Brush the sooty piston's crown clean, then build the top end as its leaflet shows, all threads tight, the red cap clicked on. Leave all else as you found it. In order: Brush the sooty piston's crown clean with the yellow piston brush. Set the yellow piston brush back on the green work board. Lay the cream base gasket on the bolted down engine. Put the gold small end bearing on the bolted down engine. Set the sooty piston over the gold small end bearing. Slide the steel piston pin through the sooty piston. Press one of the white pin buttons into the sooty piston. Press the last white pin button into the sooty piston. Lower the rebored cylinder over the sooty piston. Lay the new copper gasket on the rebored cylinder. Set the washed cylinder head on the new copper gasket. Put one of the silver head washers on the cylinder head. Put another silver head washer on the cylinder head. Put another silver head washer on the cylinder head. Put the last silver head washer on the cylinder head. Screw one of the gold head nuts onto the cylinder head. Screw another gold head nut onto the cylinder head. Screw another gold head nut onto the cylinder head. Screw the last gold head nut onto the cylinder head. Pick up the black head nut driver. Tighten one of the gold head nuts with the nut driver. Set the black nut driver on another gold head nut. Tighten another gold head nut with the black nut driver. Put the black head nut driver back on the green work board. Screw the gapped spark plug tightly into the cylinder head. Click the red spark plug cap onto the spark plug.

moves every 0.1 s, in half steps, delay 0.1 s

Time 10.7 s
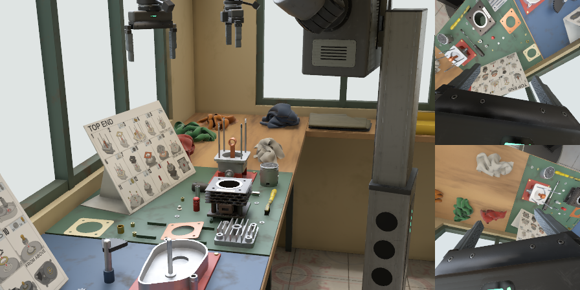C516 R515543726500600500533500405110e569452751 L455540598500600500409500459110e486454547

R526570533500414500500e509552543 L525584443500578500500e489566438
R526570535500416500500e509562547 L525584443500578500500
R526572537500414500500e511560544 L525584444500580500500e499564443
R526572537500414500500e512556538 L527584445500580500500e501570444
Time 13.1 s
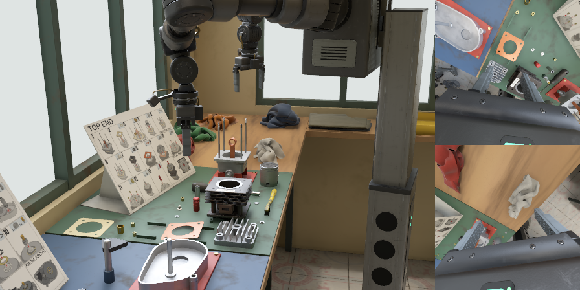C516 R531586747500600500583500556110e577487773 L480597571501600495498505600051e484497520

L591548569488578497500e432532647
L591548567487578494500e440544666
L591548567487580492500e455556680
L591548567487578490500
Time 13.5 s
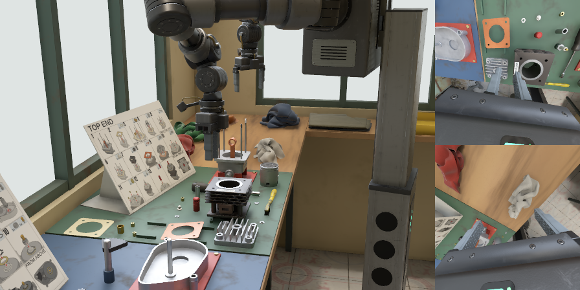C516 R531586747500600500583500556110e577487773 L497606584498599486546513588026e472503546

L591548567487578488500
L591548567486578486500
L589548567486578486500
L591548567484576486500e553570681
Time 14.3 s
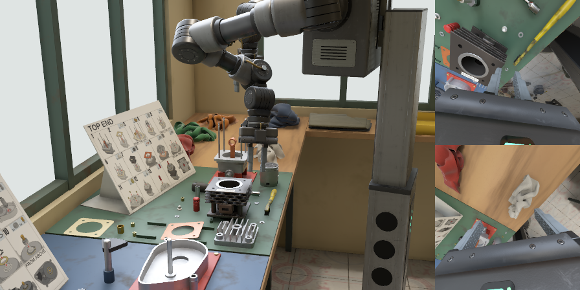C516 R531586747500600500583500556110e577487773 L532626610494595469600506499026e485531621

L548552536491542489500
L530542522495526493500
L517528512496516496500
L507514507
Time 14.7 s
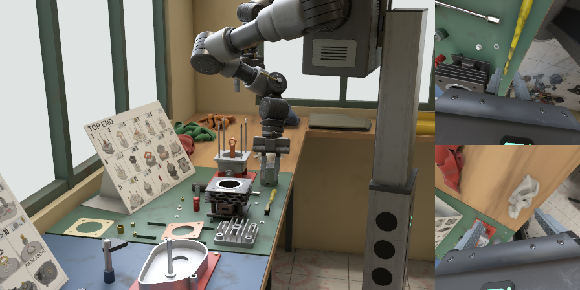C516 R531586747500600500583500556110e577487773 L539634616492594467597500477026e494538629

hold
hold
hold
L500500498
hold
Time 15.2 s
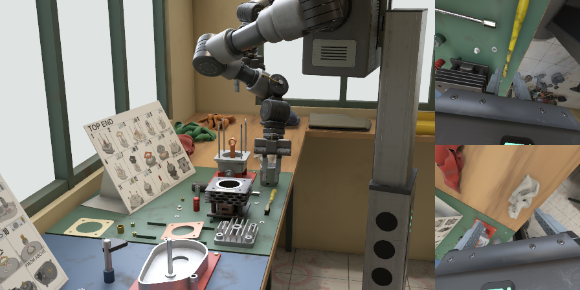C516 R531586747500600500583500556110e577487773 L540635616492594466597500476026e495539630

hold
L500500498
hold
hold
L498506498
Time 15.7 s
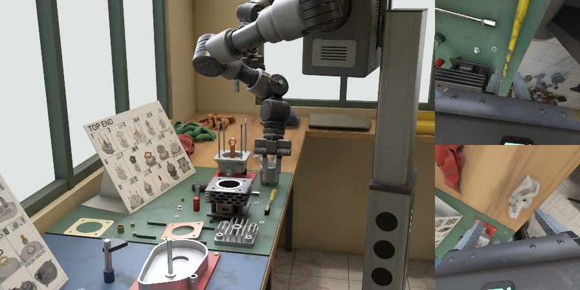C516 R531586747500600500583500556110e577487773 L540635616492594467597500476026e495539630

L499514494
L497530490
L498542486
L496550483
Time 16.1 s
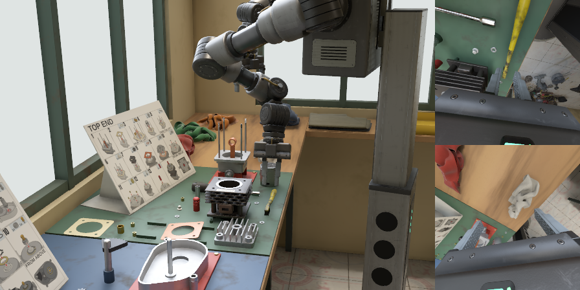C516 R531586747500600500583500556110e577487773 L539640614492594466597500476026e495543627

L494550483
L496546485
L497540488e498532470
L497530490e498530468
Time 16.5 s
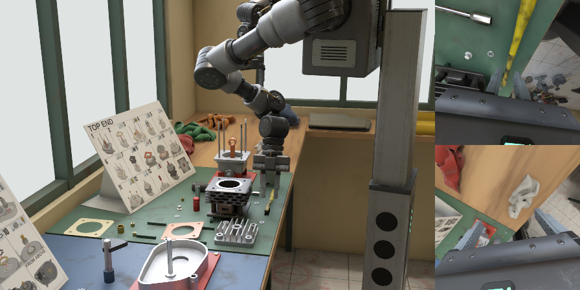C516 R531586747500600500583500556110e577487773 L538648612492594466597500476026e496548624

L499522492e498528470
L498512496
R500500500
hold
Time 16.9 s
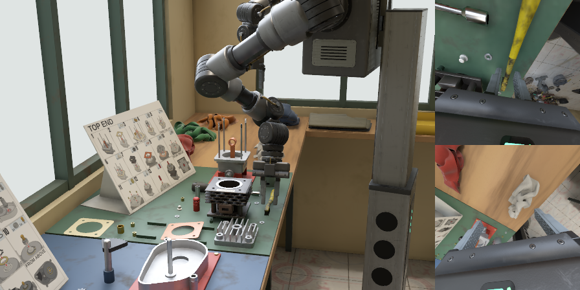C516 R531586747500600500583500556110e577487773 L538652610492594467597500476026e496553619

L500498500500500500473
hold
hold
hold
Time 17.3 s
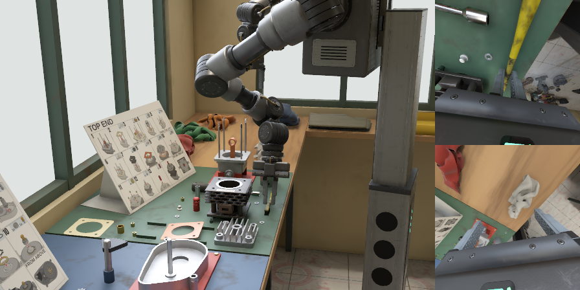C516 R531586747500600500583500556110e577487773 L538651610492594466597500476011e496553619

hold
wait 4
L502500502
hold
hold
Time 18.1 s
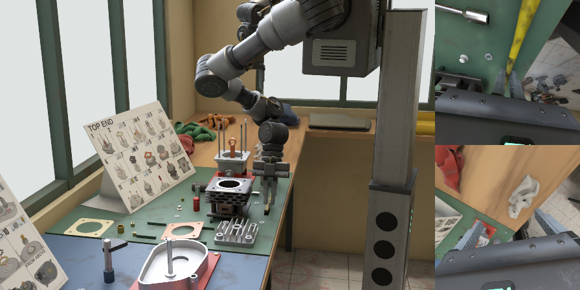C516 R531586747500600500583500556110e577487773 L538651611492594466597500476010e496553619

hold
L500492498
L500480500502496500500
L497466506506484503500
L496454514509470507500
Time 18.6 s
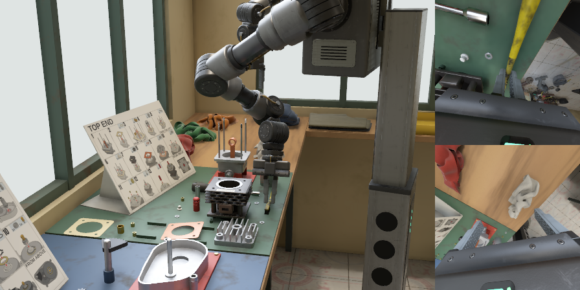C516 R531586747500600500583500556110e577487773 L538650611492594467597500477010e495552620

L495440522513450512500
L497434530518436516500e475444511
L496434534520426516500e476434517
L496440536520420516500e478438514
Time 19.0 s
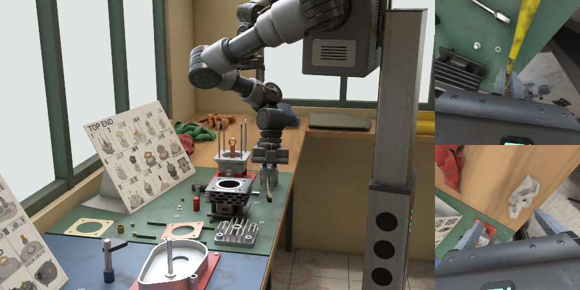C516 R531586747500600500583500556110e577487773 L538640614494596473600507505010e490545619

L496454536521418512500e476456495
L494468534519418512500
L494482534519418508500
L494490536519418506500
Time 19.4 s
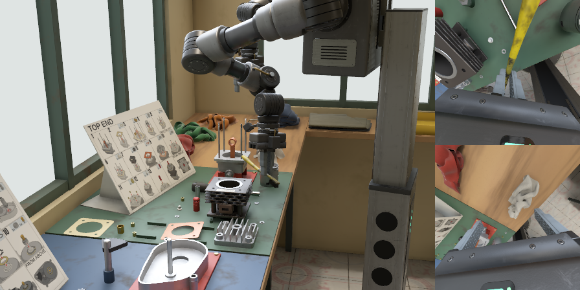C516 R531586747500600500583500556110e577487773 L537630621496599483582512556010e486535620

L494494538521416507500
L494494536520416504500
L494492536518416502500
L494492536518418498500e485500472
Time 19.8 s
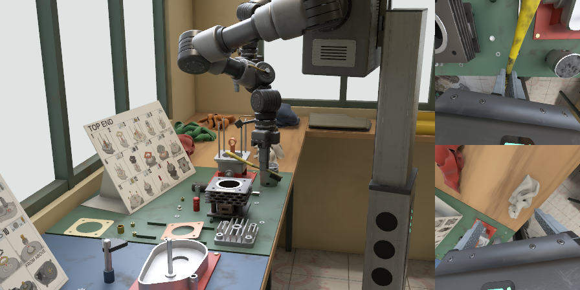C516 R531586747500600500583500556110e577487773 L535629628498600495540506591010e484535615

L494494536519416496500e485502470
L494494536519418492500e488506464
L494494536517416490500e489520454
L496494536517418490500
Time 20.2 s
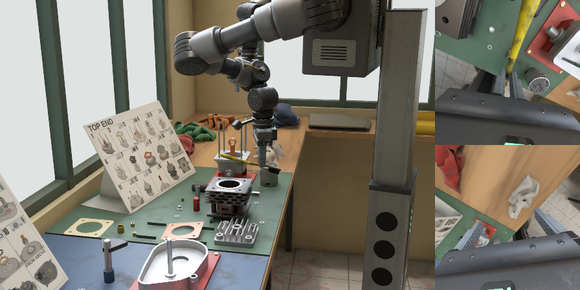C516 R531586747500600500583500556110e577487773 L534627636501600507481493598010e480536607

L496496536516416488500
L494498536516418486500
L494500536516418482500
L494502536516420480500
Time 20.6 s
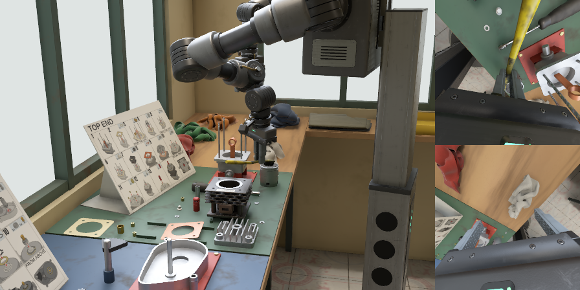C516 R531586747500600500583500556110e577487773 L533627642502598518432488572010e480541600

L494504534516422480500
L494504534514426480500e501528460
L495504528512436481500e502522466
L497502524510448483500e503518474
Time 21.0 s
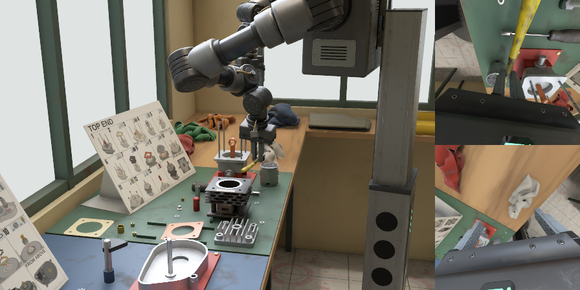C516 R531586747500600500583500556110e577487773 L532627648503596528407493535010e480545594

L498502516507464489500
L499500510505478493500
L500500504502490496500
hold
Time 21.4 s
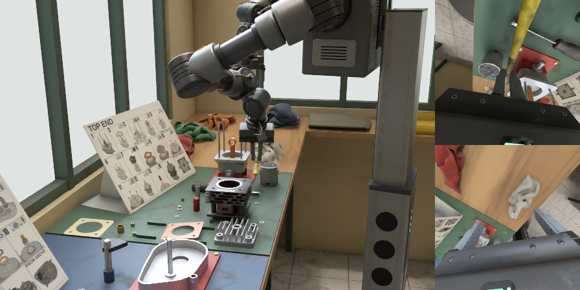C516 R531586747500600500583500556110e577487773 L531628652503594534400500508010e480548590

hold
L506502501
L514504502
L528510505
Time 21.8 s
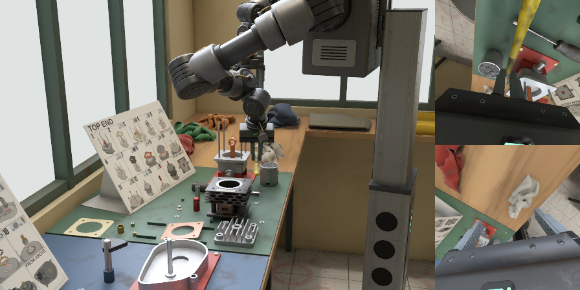C516 R531586747500600500583500556110e577487773 L532628652503594534400501507010e481549590

L538512506500498502500
L541516507
L536516504
L522516503
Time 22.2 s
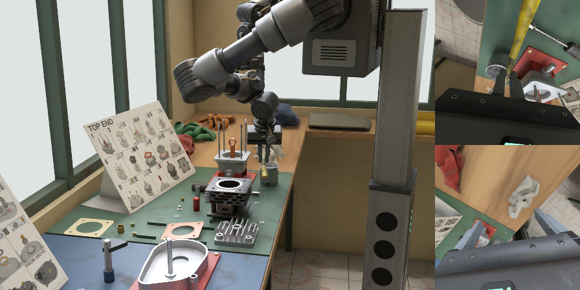C516 R531586747500600500583500556110e577487773 L539631653502594534400500506010e485553595

L508514501
L500510500
hold
hold
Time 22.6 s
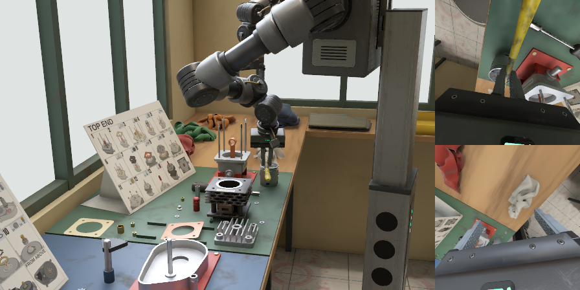C516 R531586747500600500583500556110e577487773 L540633653502594534400500506010e486555595

hold
hold
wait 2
L500502500
hold
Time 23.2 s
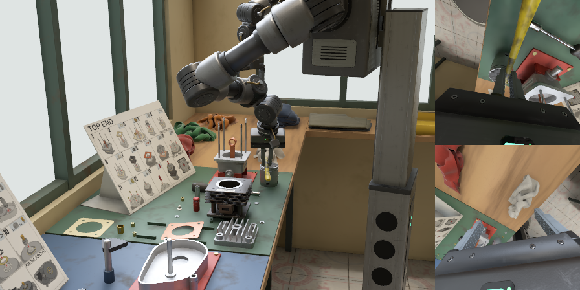C516 R531586747500600500583500556110e577487773 L540633653502594534400500506010e486555595

L502504500
hold
L500504498
L500506498
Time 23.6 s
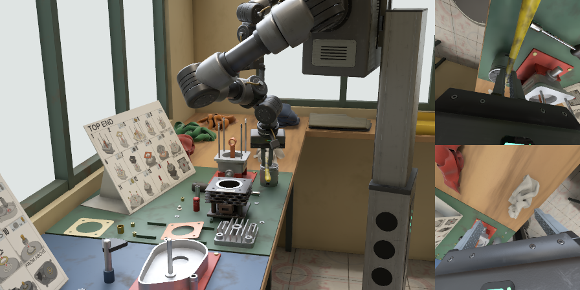C516 R531586747500600500583500556110e577487773 L540633653502594534400500506010e486556595

L500500500
hold
hold
L500500500
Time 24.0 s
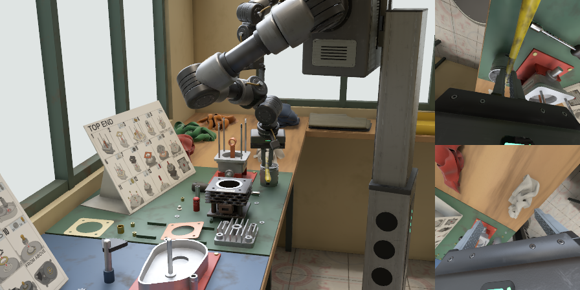C516 R531586747500600500583500556110e577487773 L540633653502594534400500506010e486556595

hold
hold
L508502485
L517502474
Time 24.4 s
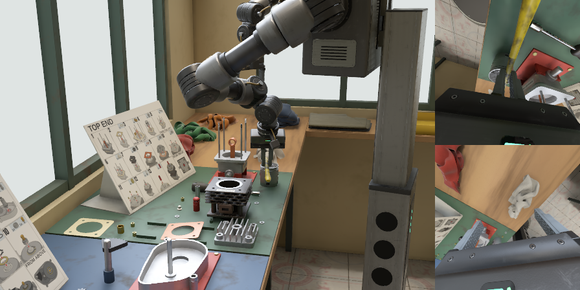C516 R531586747500600500583500556110e577487773 L540633653502594534400500506010e486556594

L526502483
L527502507
L515502530
L500502538
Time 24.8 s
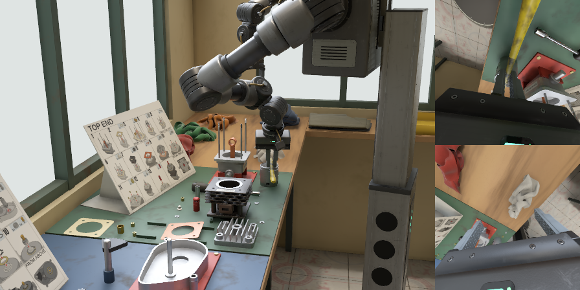C516 R531586747500600500583500556110e577487773 L545634652502594535400500506010e488558595

L479502526
L470502502
L473502473500500500500
L491502457
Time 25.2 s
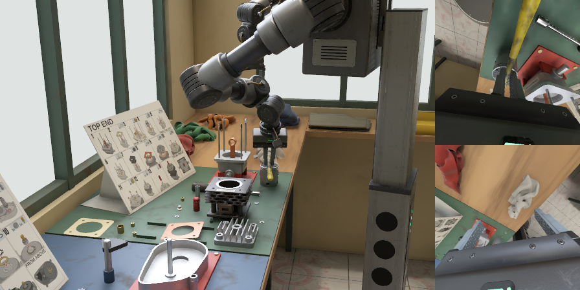C516 R531587748500600500583500556110e577487773 L542633655502594534400500506010e488557597

L514502463e498504484
L530502487
L530502522
L517502544
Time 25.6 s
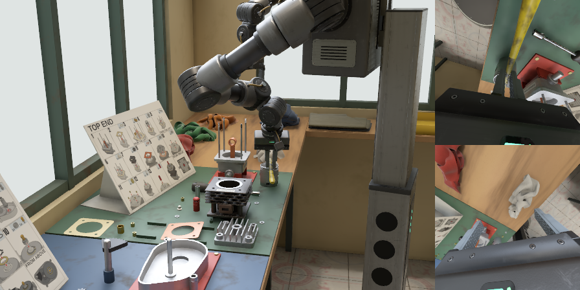C516 R531586747500600500583500556110e577487773 L544634650502594535400500506010e487557593

L489502545
L467502526
L457502485
L469502452
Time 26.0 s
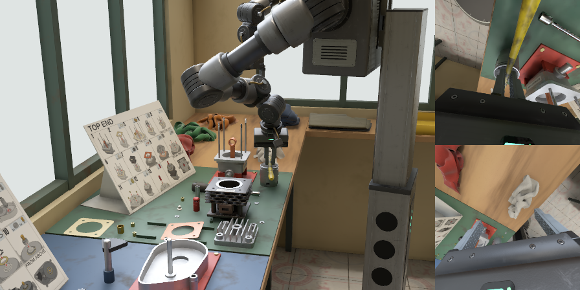C516 R531586748500600500583500556110e577487773 L542633657502594534400500506010e488557599

L501502440e487504452
L531502455e505512489
L548502500e519514541
L543502543e528510572
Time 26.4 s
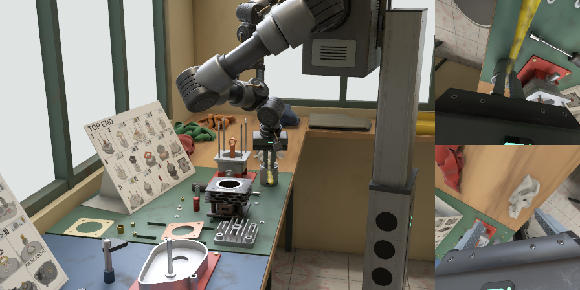C516 R531586747500600501583500556110e577487773 L544634649502594535400500506010e487558593

L510502572e518496569
L470502565e498484532
L444502516e477480475
L440502463e466484432
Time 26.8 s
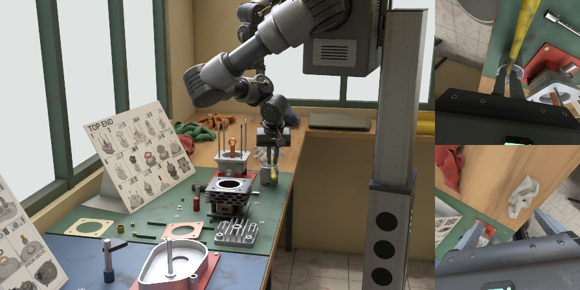C516 R531587748500600500583500556110e577487773 L544633659502594534400500506010e490557602

L473502422e473498418
L515502421e493514443
L551502462e515522506
L560502517e531520562
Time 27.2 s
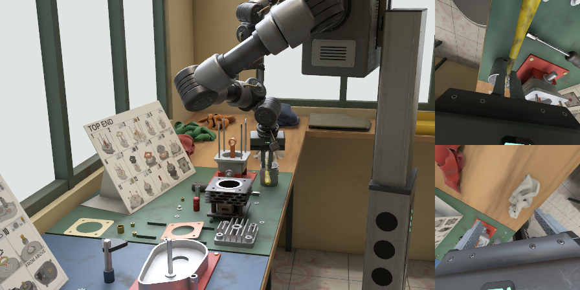C516 R530586747500600501583500556110e577487773 L542634647502594535400500506010e486558590

L536502567e528504586
L498502582e515490564
L456502551e488480513
L436502501e471480458
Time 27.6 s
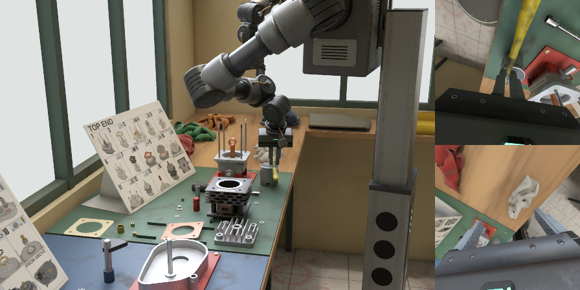C516 R531587748500600500583500556110e577487773 L545633659502594534400500506010e489557602

L448502444e467490422
L484502416e479502419
L530502433e500516464
L559502477e520524522
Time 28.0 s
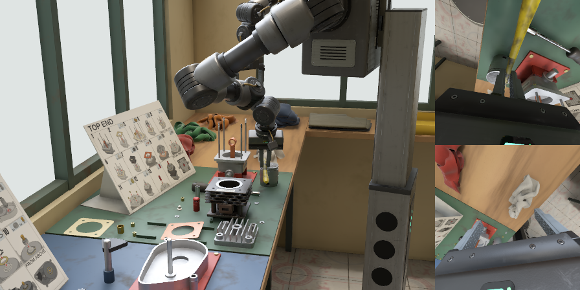C516 R530586747500600500583500556110e577487773 L539634649502594535400500506010e485556591

L554502537e532516574
L527502576e526500584
L481502574e504484549
L447502538e482478496
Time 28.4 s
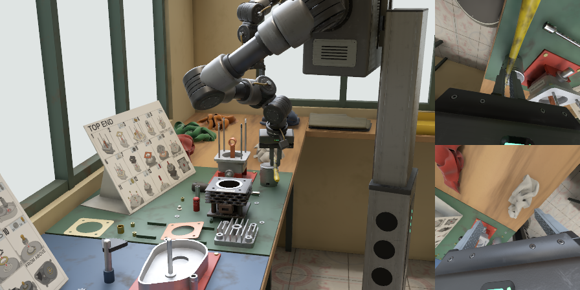C516 R531586747500600500583500556110e577487773 L547633656502594534400500506010e490558600

L438502477e467482442
L456502430e468492416
L502502418e486508432
L541502442e509522479
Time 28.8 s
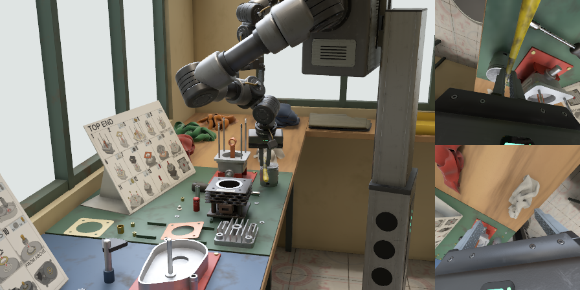C516 R530586747500600500583500556110e577487773 L539634650502594535400500506010e485556590

L560502501e527522545
L548502552e533512582
L509502578e519494575
L468502567e498482534
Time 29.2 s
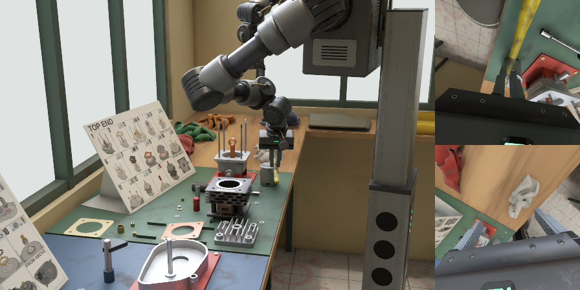C516 R531586747500600500583500556110e577487773 L548634653502594535400500506010e489558597

L442502517e475478475
L440502463e466484432
L473502422e474500416
L508502416e490512432
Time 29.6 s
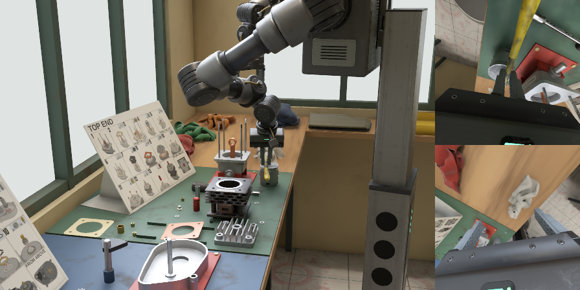C516 R531587747500600500583500556110e577487773 L539634655502594535400500506010e486555597

L523502442e500512464
L515502474e502506486
Le498500500
hold
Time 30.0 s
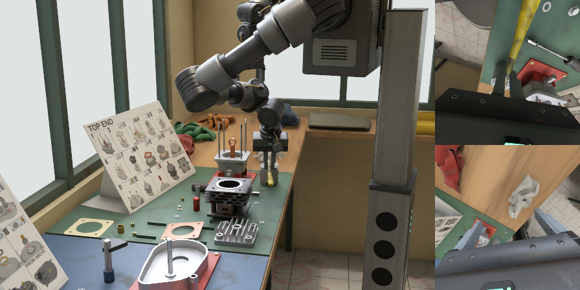C516 R531586747500600500583500556110e577487773 L542634646502594535400500506010e485557588

hold
L524502517
L546502540
L536502571
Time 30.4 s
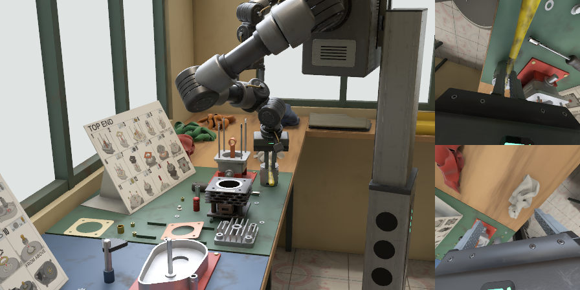C516 R530586747500600501583500556110e577487773 L545634649502594535400500506010e488558594

L500502583
L457502553e488478515
L437502503e470478462
L448504446e465486423
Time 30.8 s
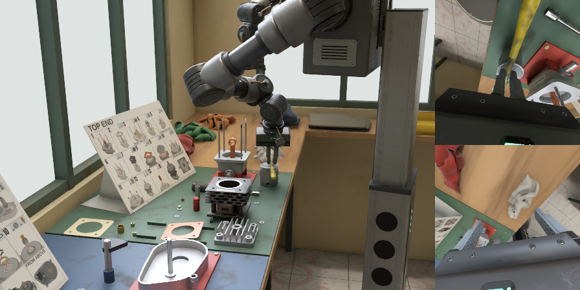C516 R531587748500600500583500556110e577487773 L543633659502594534400500506010e489557602

L484504416e477502419
L530502431e500516464
L557502474e522524523
L554502537e531516576
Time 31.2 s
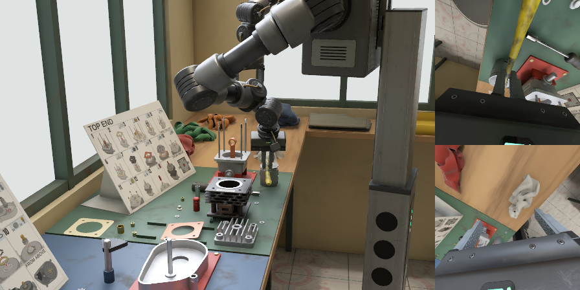C516 R530586746500600501583500556110e577487773 L542634647502594535400500506010e485556589

L527502576e528500586
L483502575e504486549
L449502540e484478498
L438502481e466482444
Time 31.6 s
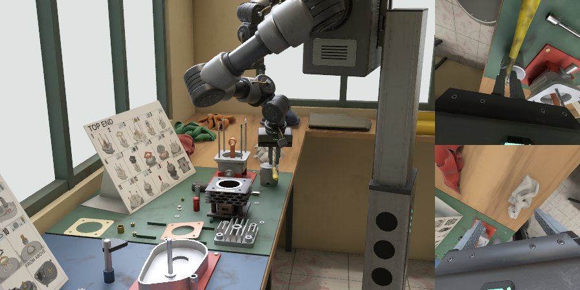C516 R531587748500600500583500556110e577487773 L545633659502594534400500506010e490557602

L456504432e468492416
L499504419e486508432
L539502440e507520477
L559502497e527522543
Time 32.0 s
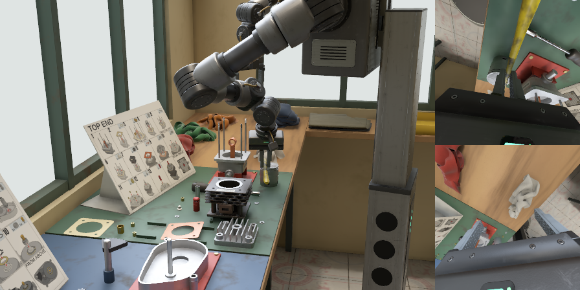C516 R530586747500600501583500556110e577487773 L541634648502594535400500506010e486556590

L551502548e532512584
L511502578
L472502569
L441502519
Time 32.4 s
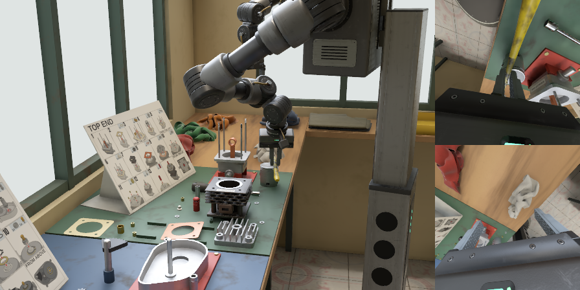C516 R531586748500600500583500556110e577487773 L546633658502594534400500506010e489557602

L440504465
L471504424e469496418
L512502417
L549502457
